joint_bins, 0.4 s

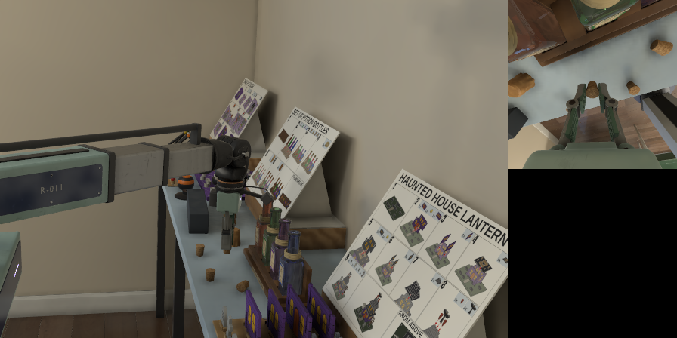R joints -40 88 127 127 0 -88 58, 598 457 867, 0 0 -100, -32 -95 0, 21. Torso joints 633. Base. Camera 315 -989 1429, 22 94 -25, 98 -21 5

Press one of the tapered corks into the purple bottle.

148 150 129 129 129 107 173 26 128 128 128 128
